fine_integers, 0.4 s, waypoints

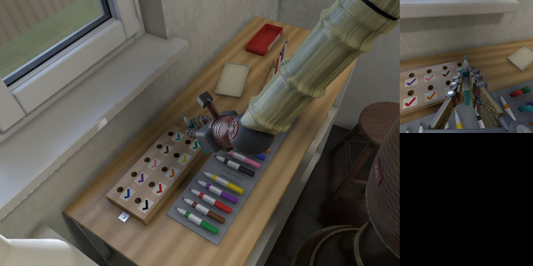R 638 -52 131, 56 -52 -65, -60 -79 12, 14. Camera 463 476 755, 19 -63 -76, -97 -23 -6
63812,-5190,13086,24503,-7446,10632,1430

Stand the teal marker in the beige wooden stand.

69788,-7938,14787,19822,-7886,14893,34
